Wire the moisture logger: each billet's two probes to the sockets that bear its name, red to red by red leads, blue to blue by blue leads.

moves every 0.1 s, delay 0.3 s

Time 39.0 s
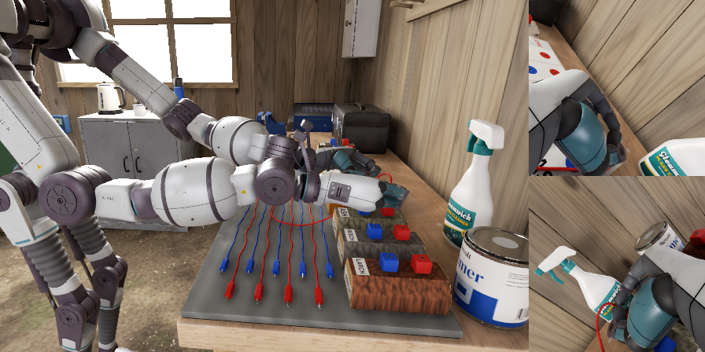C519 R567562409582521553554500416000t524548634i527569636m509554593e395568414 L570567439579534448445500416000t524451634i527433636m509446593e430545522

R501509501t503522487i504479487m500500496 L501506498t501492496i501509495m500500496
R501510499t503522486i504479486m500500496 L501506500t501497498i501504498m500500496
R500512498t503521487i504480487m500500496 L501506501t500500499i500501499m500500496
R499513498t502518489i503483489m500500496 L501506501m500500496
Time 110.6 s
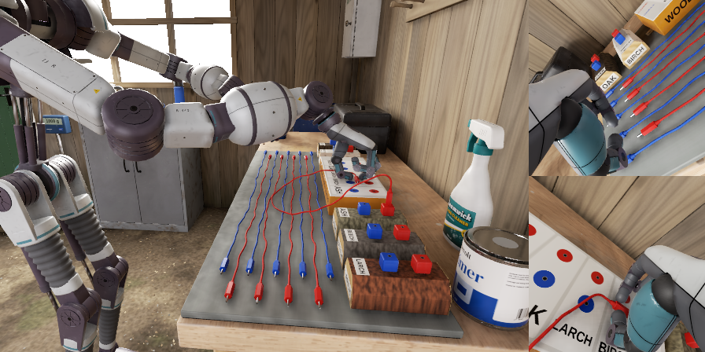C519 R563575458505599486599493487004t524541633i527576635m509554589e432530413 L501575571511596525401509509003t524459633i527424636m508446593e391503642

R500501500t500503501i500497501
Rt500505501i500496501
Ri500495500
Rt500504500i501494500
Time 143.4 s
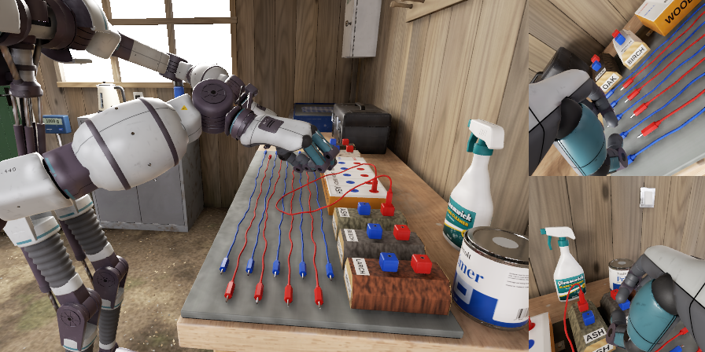C519 R522550400555582519567471432003t524542633i527576636m508554593e377545352 L502574571511596525401509509003t524459633i527424636m508446593e391503642

R471504466487490511500e477462465
R471505467487490511500
R472507467488490511500
R473509468488490511500
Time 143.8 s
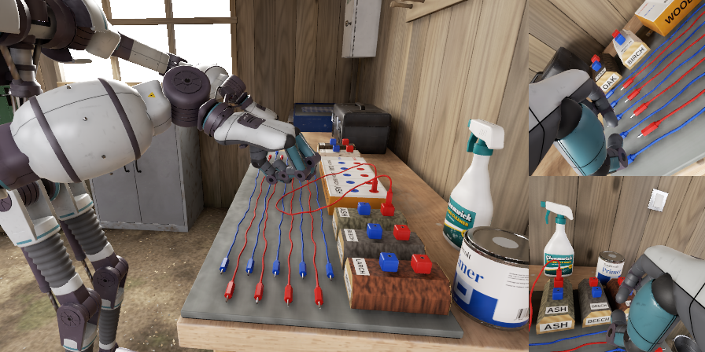C519 R511552387541591511579471447003t524542633i527576636m508554593e366530336 L501575571511596525401509509003t524459633i527424636m508446593e391503642

R474511469488490511500 L500500500501501500500
R475513471488490511500
R476515472488490511500
R477518474488491511500 L500500500
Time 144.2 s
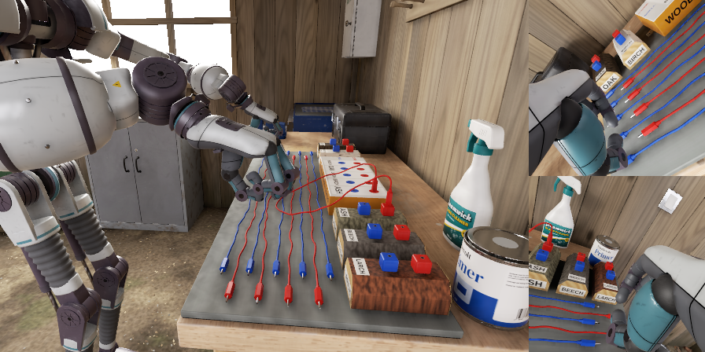C519 R498556372526597497590475465003t524542633i527576636m508554593e357517326 L501574571511596525401509509003t524459633i527424636m508446593e391503642

R479521476488491511500
R483525479490492509500
R486527484493494507500
R492523491496497504500
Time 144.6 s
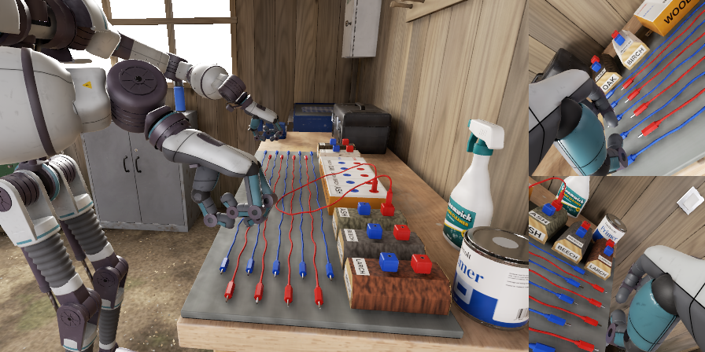C519 R486564359511597480598486484003t524542633i527576636m508554593e351508321 L501574571511596525401509510003t524459633i527424636m508446593e391503642

R497517496
R499509499
hold
hold
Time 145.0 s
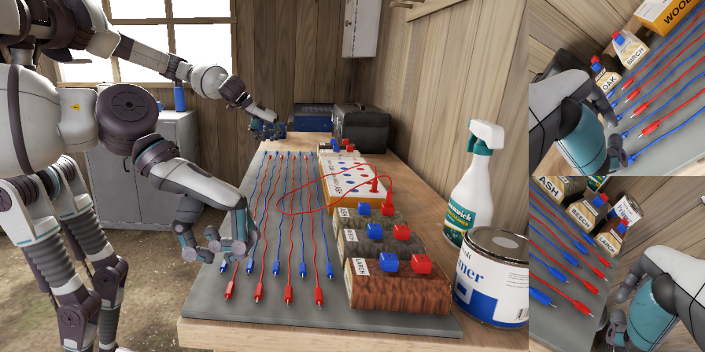C519 R482574353506596473599492491003t524542633i527576636m508554593e349508321 L501574570511596525401509510003t524459633i527424636m508446593e391503642

hold
R501503502501500500500 L500503498499500500500
R502506505 L501506495498500501500e504500498
R504511508503499500500 L502511491497500501500
R505514510505499500500e505506503 L504515488496501501500
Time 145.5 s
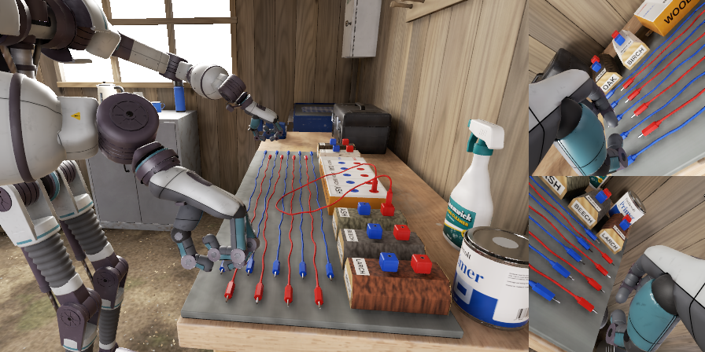C519 R482575354506596474599492491003t524542633i527576636m508554593e349508321 L501575570511596525401509509003t524459633i527424636m508446593e391503642

R505518510506499500500e504506503 L503520487495501502500
R505519510506499500500 L503520489494501502500
R504519508505499500500 L502520491494501501500
R502517506504500500500 L501519493496500500500
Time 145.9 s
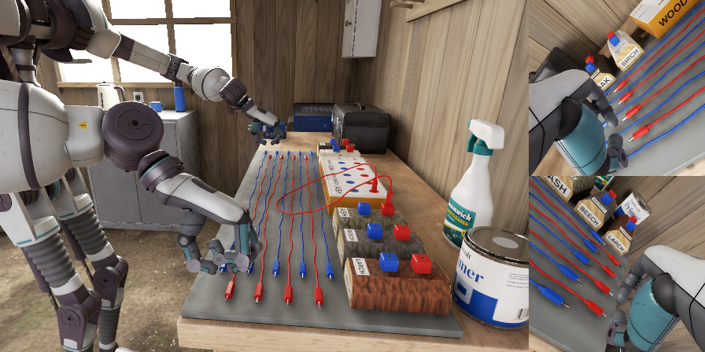C519 R484581358506598480599492491003t524542633i527576636m508554593e350511323 L503581565509598519401507510003t524459633i527424636m508446593e393506640

R501515504 L500516496498500500500
R501512502 L501512498
R501508500 L500508499
R500505500 L500505499
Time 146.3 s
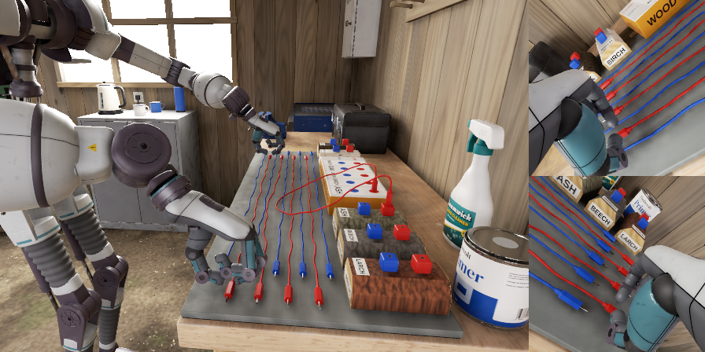C519 R485588361505599486599493491003t524542633i527576636m508554593e351515324 L503589562508599513401507510003t524459633i527424636m508446593e394510638

hold
Rt500499500
L500503500
Ri499499500 Lt501501501
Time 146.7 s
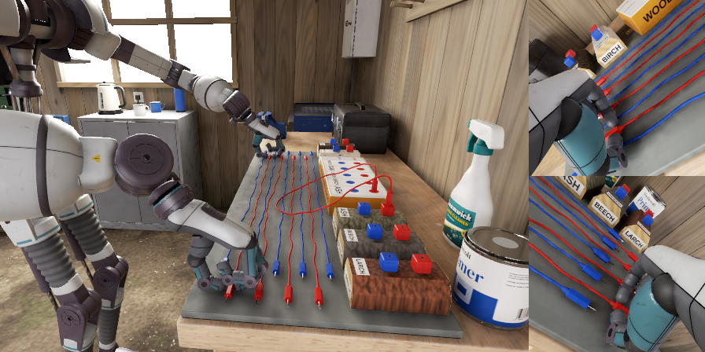C519 R485590361506599486599493491003t524542633i527576635m508554593e352516325 L503591562508599513401507510003t523458633i527424636m508446593e394510637

Rt500501501 Lt501500501i500502500
Rt500504501i500496501 Lt501497501i500505500
hold
Rt500504500i500496500 Lt500496500i500505500
Rt500499500i500500501 Li501505500
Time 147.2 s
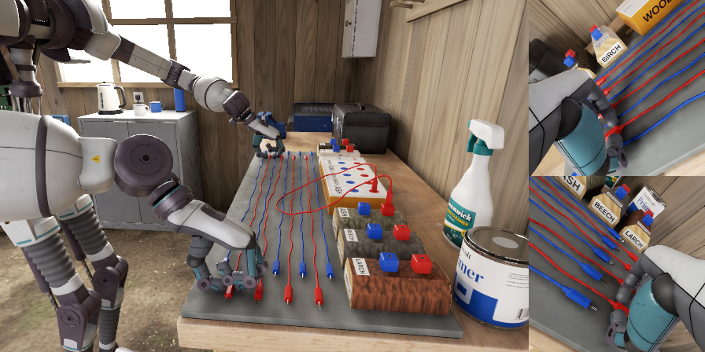C519 R485590361506599486599493491000t524544633i527574635m508554593e352516325 L503591562508599513401507510001t524458633i527427635m509446593e394510638

Rt500501499i500498499m500500498 Lt501500500i500501500
Rt501502499i501497499m500499496 Lt501498499i501503499m500500498
Rt501502499 Lt501496498i500504498m500501496
Rt501502499m500500496 Lt501496499
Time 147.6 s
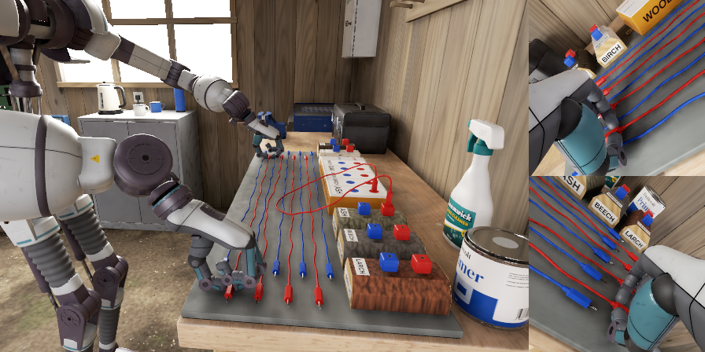C519 R485590361506599486599493491000t524544633i527573635m508554593e352516325 L503591562508599513401507510000t523457633i527429636m509446593e394510638

Rm500500496 Lm500500496
Rm500500496 Lm500500496
Lm500500496
Rm500500496 Lm500500496
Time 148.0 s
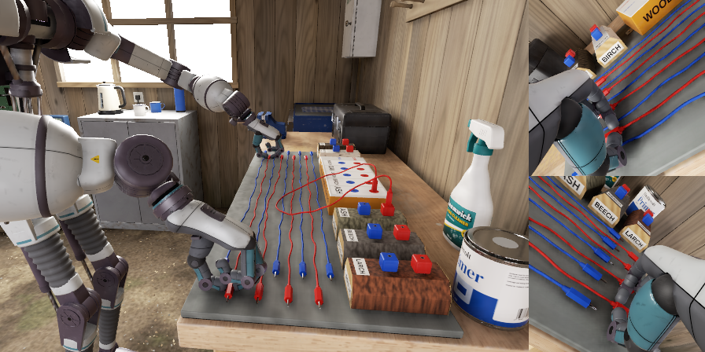C519 R485590361506599486599493491000t524545633i527572634m509554587e352516325 L503591562508599513401507510000t523456633i527430635m509446588e394511638

Rm500501497 Lm500500497
Rm500501500 Lm500499499
Rm500500503 Lm500499502
R500501500m500500504 Lm500500504
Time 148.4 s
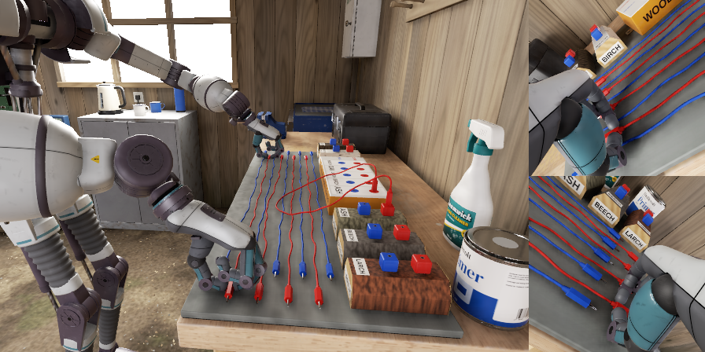C519 R485590361506599486599493491000t524545633i527572634m509554583e352516325 L503591562508599513401507510000t524456633i527430635m509446584e394510638

R500500500m500500504 L500501499
R500497500 L500497500m500500503
R500492501 L500493500
R502484506t501503499m500500501 L501485500
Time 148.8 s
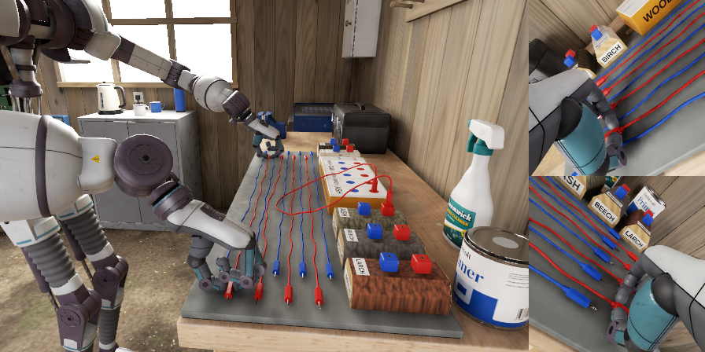C519 R485590361506599486599493491000t524545633i527572635m509554587e352516325 L503591562508599513401507510000t523456633i527430635m509446587e394510638

R503478513501500499500i500497499 L502478500499499500500
R507473523504503496500t500504499 L507471501495497499500
R511470530507508493500i500496498m500500499 L511468501490495497500e497486507
R515472534509510491500t501505499i501495498 L514470502487494496500
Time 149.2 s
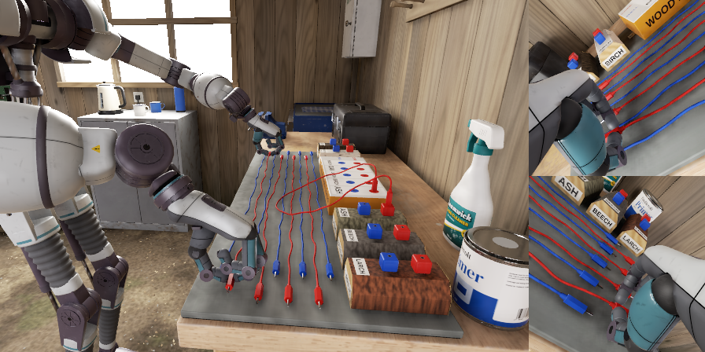C519 R486583364507599486599492491000t525545632i527572635m509554588e352515325 L504585562508599513401507510000t524456633i527430635m509446588e394508639

R517476535511511490500t501505498i501494497m500500498 L516474502486493496500
R518480535511512490500t501506498m500500498e512523514 L518478502486493496500
R519482535511511489500i501493497 L520481501486493495500
R521485535511511489500t500507497i501492496 L521483501486493495500
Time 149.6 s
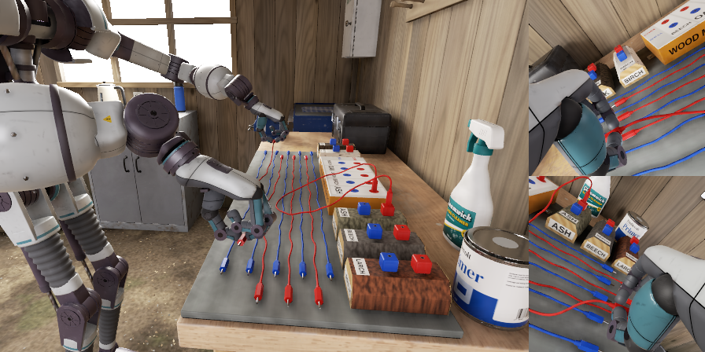C519 R492571378518598498595482476000t525546633i527571635m509554587e356521328 L510571562513599496401513499000t524456633i527430635m509446588e392504641

R520488535511512489500 L521485501486493496500
R521488535511512489500t501508496i502491495 L521487501486492495500
R522489535510511489500t501509496e519535532 L522488502486492495500
R523492535510511489500m500500499e520534536 L522490502486493495500
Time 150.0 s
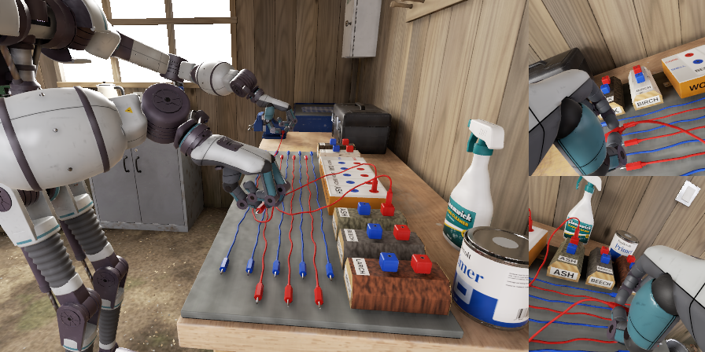C519 R502563396536593511584473454000t524546633i527571635m509554586e363534337 L520562561522594476403518483000t524456633i527430635m509446588e392504641

R523493534511512489500e519534540 L523490501486493495500t501496498i501505498
R523493534511512488500t501510495i502489494e518534543 L523491501485492495500
R523496533510512489500e518533546 L523494501485492495500t501494498m500500499
R523498532510512489500e518531548 L523496501486493495500i501506497
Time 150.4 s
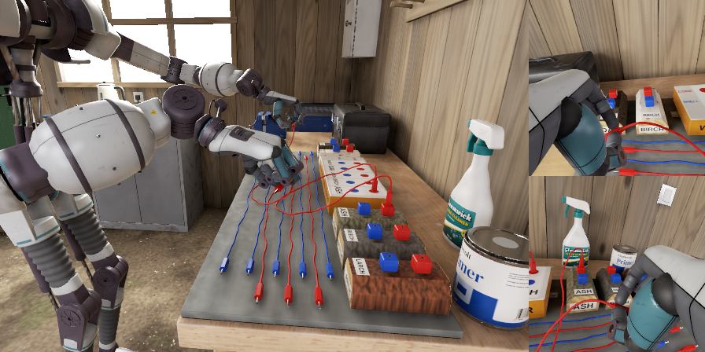C519 R512558409550585518572470438000t524547633i527571635m509554585e371549353 L529557561531587461407520471000t524456633i527430635m509446588e393508639

R524496532511511488500t501511494i502488493m500500499e517527550 L524494500486493495500t501493497i501507496
R523499531511512489500e516525551 L524497500486492495500
R523500530511512489500t501512493i502487492m500500498e516522552 L524498500486492495500
R523502529510512488500e515519552 L524500500486492495500t501492496i502509495m500500499
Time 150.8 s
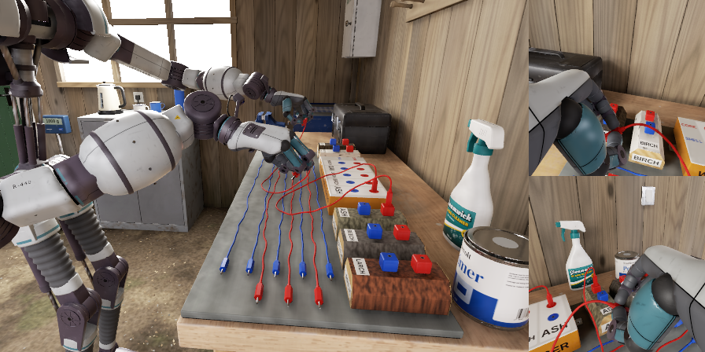C519 R522556423566572521555472422000t524547633i528571635m509554585e379562373 L540554561541575448412518456000t524455633i527430636m509446588e395514636

R524502528510512488500t502513493i503486492e514515552 L523501500486492495500
R524504526511512489500e514511552 L523503500486492495500t501491496i502510495m500500498
R523505524511512489500t502514492i503485491m500501499e514507548 L523504500486492495500
R522508521510512489500e518499534 L522507499486492495500t502490496i502511494
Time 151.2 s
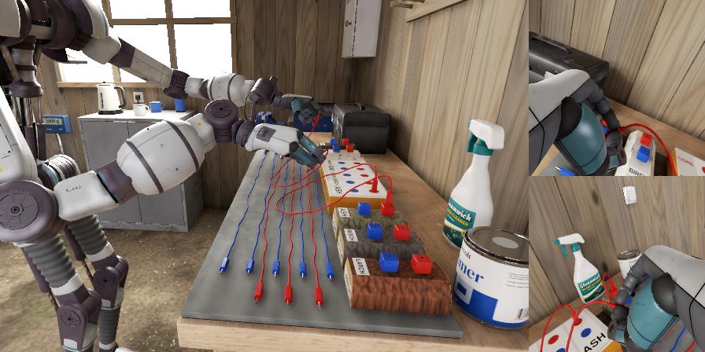C519 R534555437582554518534480408000t525547633i528571635m509554583e385570395 L552553560553557438419512442000t524455633i527430636m509446587e398525629

R521510518510511489500t501516492i502484490e520495528 L521509499487492495500
R520511512510511489500m500500499e516496529 L519511498487492495500t502489495i502512493m500500499
R517513509509510491500m500500498 L517512498488493495500
R511510505507507494500t501512494i501487492m500500497 L511512499492495497500
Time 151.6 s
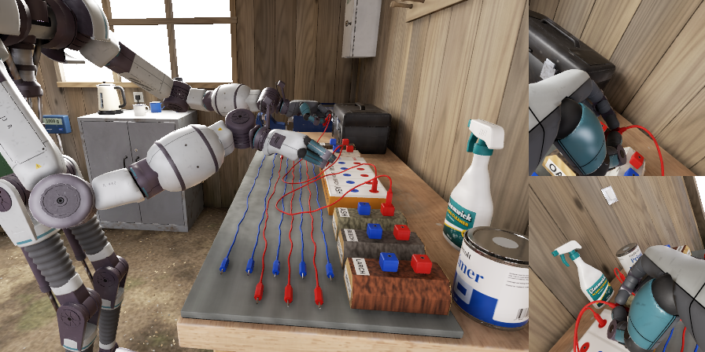C519 R543557445591540512517490402000t524547633i527571635m509555582e393570412 L561555560563542434426506433000t524455633i528430636m509446586e400538617

R506505502504504496500t501508496i500490494m500501497 L506506499495496498500t502488494i503513491m500500499
R502503500502502498500 L502502499t502487494i503514491m500500498
Lm500499497
Lt501489495i502513492m500500497
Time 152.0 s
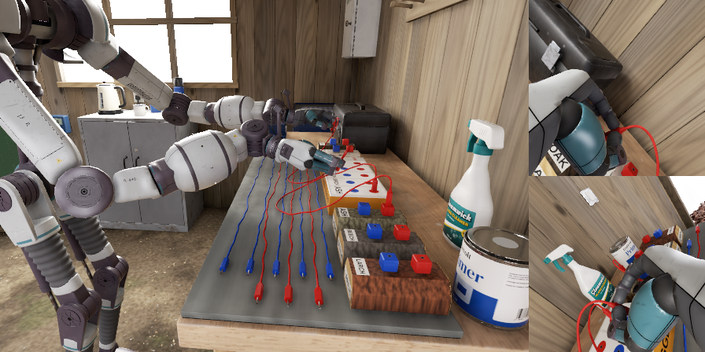C519 R549560447595529505506499400000t525547633i529571636m509555579e396569421 L567558560569530434431500427000t524455633i527430636m509446585e401548606

Lt501490496i502511493m500500497
Lt502490496m500499497
hold
hold
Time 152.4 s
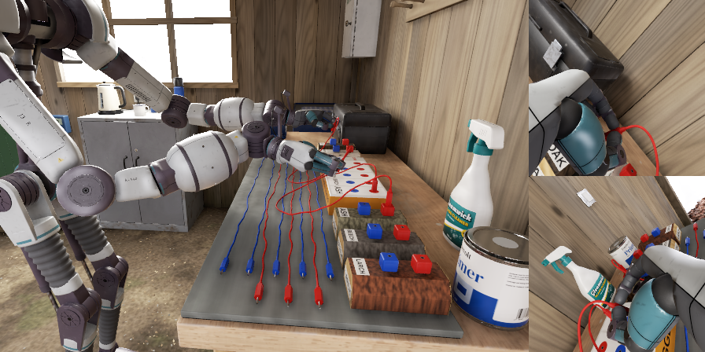C519 R549561447596529505505500400000t525547633i528571636m509556579e396569422 L567558559570530435432499427000t524455633i527430636m509445581e401549604

L500500500
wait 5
R505499501 L502499496
R510499503500500499500 L505499492
R518499506 L510499484499500499500e510502488
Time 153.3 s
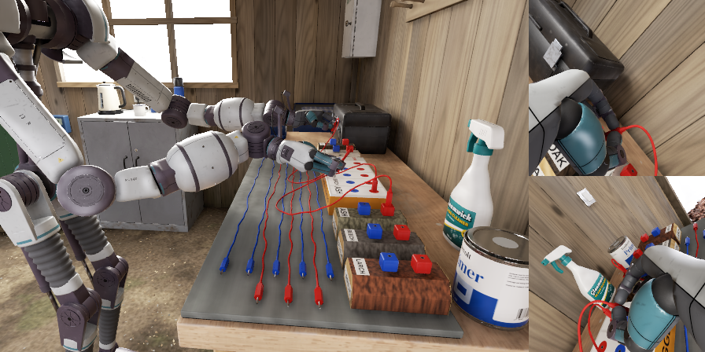C519 R549561447596529505505500400000t525547633i528571636m509556579e396569422 L567559560570530435432500427000t524455633i527430636m509444579e401549604

R525501507500500499500 L514499478
R531499508500500498500t502510495i501489493 L516500474499500498500
R532500509500500497500t502512494i502487492 L517499473498500497500
R531503509500500497500t502514492i502485490e526479514 L517504473497500497500i503513492
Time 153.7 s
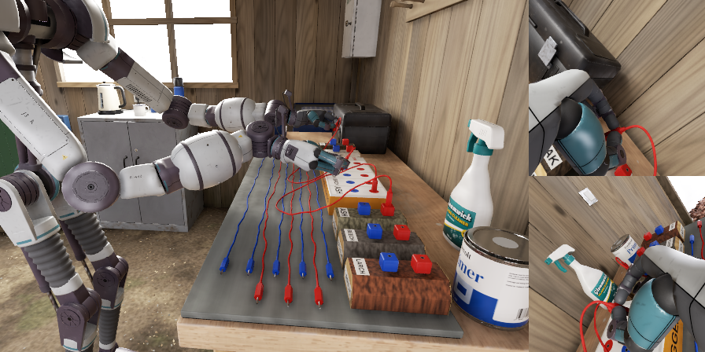C519 R555561449596528505505500400000t525547633i528571636m509556579e402566426 L570558555570528434432500427000t524455633i527430636m509444579e405550599

R530506509500500496500t503517491i503483489e525478514 L517506473497500497500i503512492m500500499
R526510507500500495500t503519489i502481487e522480513 L515509478496500496500t501491496i502511493
R519514505500500495500t503522487i503479487e518482509 L511514484496499496500t501491496
R511514502500500497500e512487502 L505515491498499497500t501490496i501512492
